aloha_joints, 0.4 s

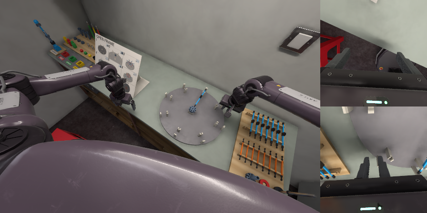R joints 77 44 -101 82 -59 -19 142, 568 -268 849, 25 -7 -97, 30 95 0, 20. L joints 58 62 -81 93 -70 -16 117, 436 333 828, 0 0 -100, 0 -100 0, 110. Torso joints 789. Base. Camera 121 18 1484, 49 13 -86, 26 -96 0
[1.005, 1.083, -1.414, 1.631, -1.229, -0.274, 2.050, 1.00, 1.338, 0.773, -1.767, 1.428, -1.026, -0.327, 2.486, 0.18, 0.789, 0.000, 0.000, 0.000]

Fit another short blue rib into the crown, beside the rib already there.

[1.005, 1.081, -1.414, 1.629, -1.229, -0.275, 2.049, 1.00, 1.355, 1.071, -1.815, 1.489, -0.916, -0.230, 2.216, 0.18, 0.789, 0.000, 0.000, 0.000]
